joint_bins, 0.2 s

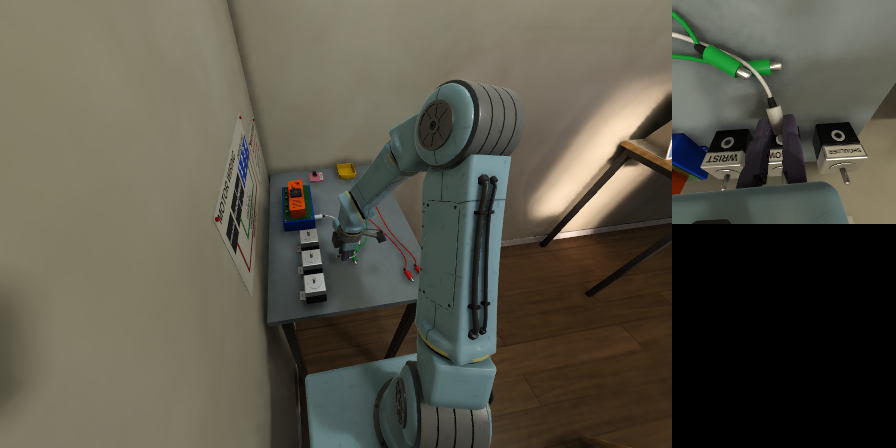R joints 14 30 25 125 -18 31 -89, 459 68 58, -2 14 -99, -99 -14 0, 13. Torso joints 519. Base. Camera 19 170 658, 68 -12 -72, -18 -98 0

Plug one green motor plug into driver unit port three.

119 130 121 127 134 122 149 2 128 128 128 128
